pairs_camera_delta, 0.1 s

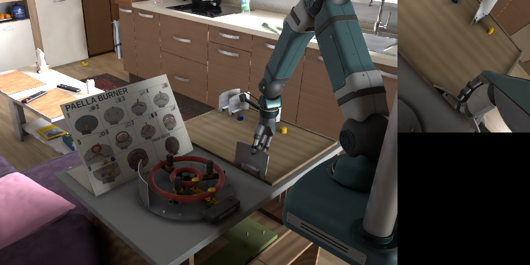R 193 66 1341, -41 91 -3, 53 26 81, 3, tips 16 38 123, 21 56 125, 4 56 125. Base. Camera 751, 1 -89 -46

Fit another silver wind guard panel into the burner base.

position x=-1 y=+1 z=+0 rotation rx=-0.1 ry=+0.0 rz=+0.0 grip=-3 thumb thumb_x=+1 thumb_y=+12 thumb_z=-4 index index_x=+0 index_y=-11 index_z=-4 middle middle_x=+1 middle_y=-6 middle_z=-3 | base forward=+0 left=+0 turn_left=+0.0
